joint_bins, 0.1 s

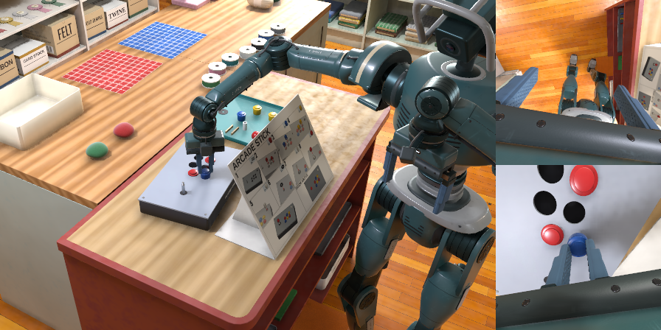R joints 58 78 -74 85 -95 75 -55, 411 -517 87, 0 0 -100, -87 48 0, 22. L joints 111 38 -75 103 -66 113 -108, 389 149 426, 0 0 -100, 0 -100 0, 110. Torso joints 500. Base. Camera 1182 581 1114, -52 -61 -60, -77 64 2

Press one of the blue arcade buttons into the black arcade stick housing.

126 127 127 126 128 125 128 28 128 128 128 128 128 128 128 255 128 128 128 128
